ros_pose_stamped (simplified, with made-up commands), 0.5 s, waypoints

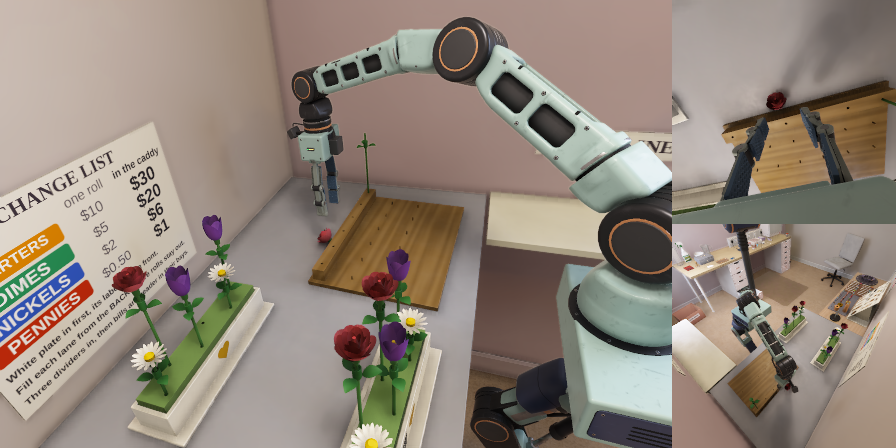R 601 -277 117, -5 5 -100, -7 -100 -4, 58. Base. Camera 252 527 615, 32 -78 -54, -94 -33 -8
pose: {position: {x: 0.6009, y: -0.2771, z: 0.1171}, orientation: {x: -0.999, y: 0.034, z: 0.025, w: 0.022}}
gripper: {position: 0.0584}
base: {forward: 0.0000, left: 0.0000, turn_left: 0.000}

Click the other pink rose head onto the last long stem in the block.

pose: {position: {x: 0.6170, y: -0.2601, z: 0.0707}, orientation: {x: -0.993, y: 0.066, z: 0.096, w: 0.006}}
base: {forward: -0.0002, left: -0.0001, turn_left: 0.000}
